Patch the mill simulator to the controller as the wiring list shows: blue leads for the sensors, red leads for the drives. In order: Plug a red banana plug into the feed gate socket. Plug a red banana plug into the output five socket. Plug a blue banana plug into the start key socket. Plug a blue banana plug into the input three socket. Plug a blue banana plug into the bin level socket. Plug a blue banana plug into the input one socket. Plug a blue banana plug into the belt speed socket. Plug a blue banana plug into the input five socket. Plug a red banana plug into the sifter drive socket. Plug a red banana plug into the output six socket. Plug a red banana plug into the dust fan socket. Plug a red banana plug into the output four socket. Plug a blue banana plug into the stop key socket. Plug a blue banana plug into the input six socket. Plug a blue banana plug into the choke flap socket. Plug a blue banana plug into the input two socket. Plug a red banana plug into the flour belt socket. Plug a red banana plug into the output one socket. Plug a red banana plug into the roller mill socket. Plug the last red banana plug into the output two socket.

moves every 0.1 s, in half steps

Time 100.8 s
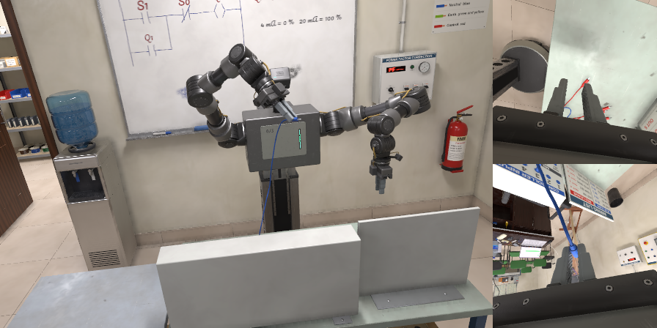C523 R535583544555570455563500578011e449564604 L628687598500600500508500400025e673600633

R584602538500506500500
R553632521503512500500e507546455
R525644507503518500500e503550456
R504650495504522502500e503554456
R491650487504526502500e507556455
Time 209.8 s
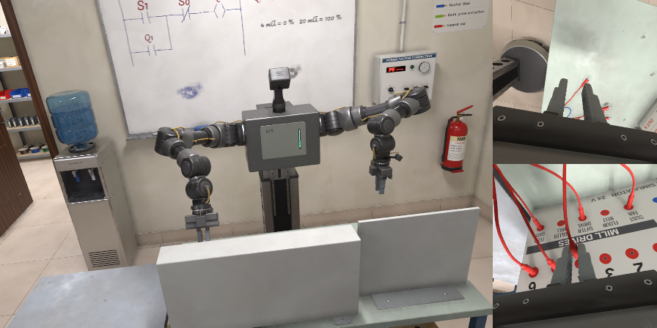C523 R448682508503587450600500506011e413608593 L627687598500600500508500400025e673600633

R501500492503500500500
R501500487
R501498487
R501498487
R502498489
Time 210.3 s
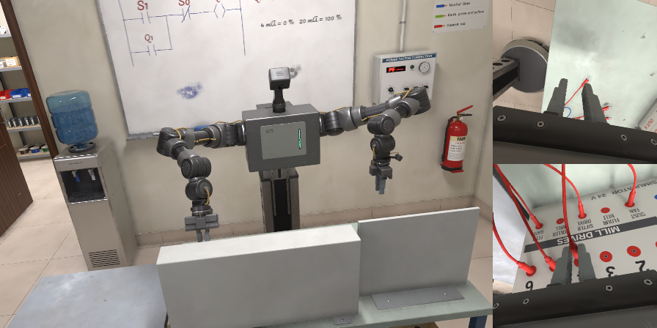C523 R448682505503587451600500506011e416608591 L627687598500600500508500400025e673600633

R499500488
R501500487
R501500487
R502500489
R502500489
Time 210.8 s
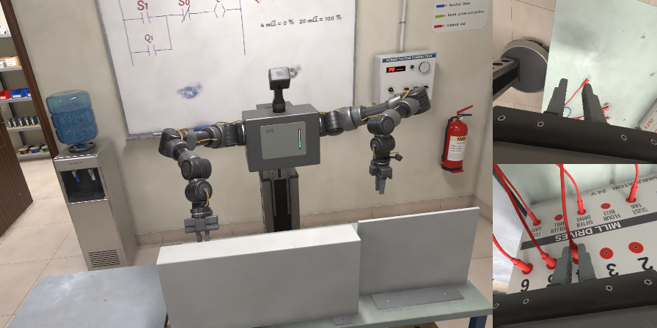C523 R449682502503587451600500506011e418608589 L627687598500600500508500400025e673600633

R501498487
R499500486
R500500483
R500500483
R500500480
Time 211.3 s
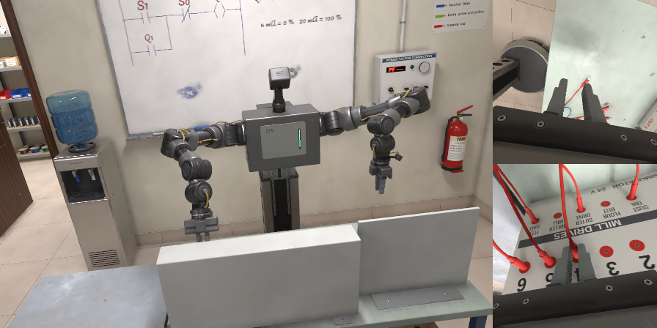C523 R449682501503588452600500506011e420609588 L627687598500600500508500400025e673600633

R501500477
R501500477
R500500483
hold
hold
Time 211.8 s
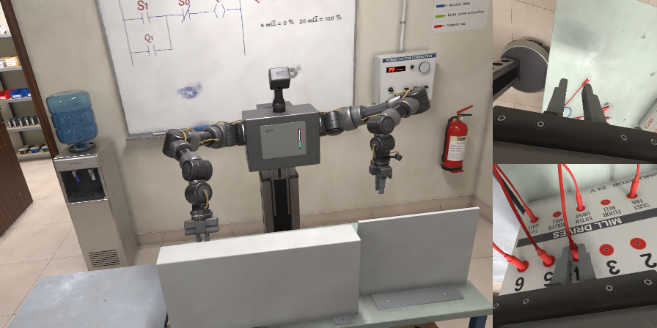C523 R449682500503588453600500506011e422609587 L627687599500600500508500400025e673600633

hold
hold
hold
hold
R498500494
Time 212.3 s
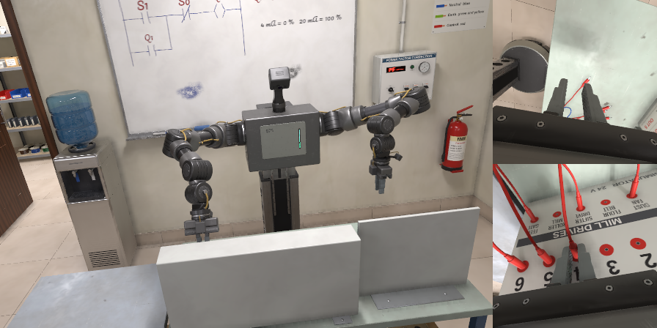C523 R449682500503588453600500506011e422609587 L627687599500600500508500400025e673600633

R498500501
R500500503
R500498503
hold
hold
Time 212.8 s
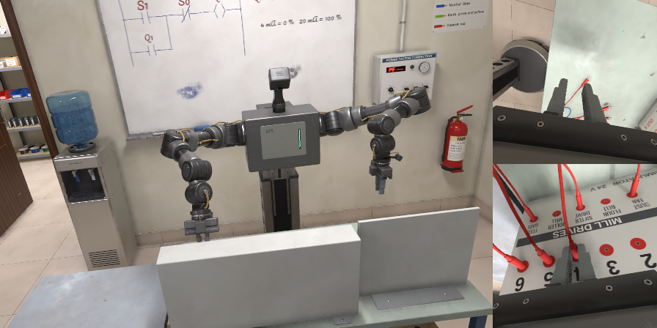C523 R449682500503587451600500506011e420609588 L627687598500600500508500400025e674600633

R500498503500500500513
hold
hold
R500500500
R500490510500490500504
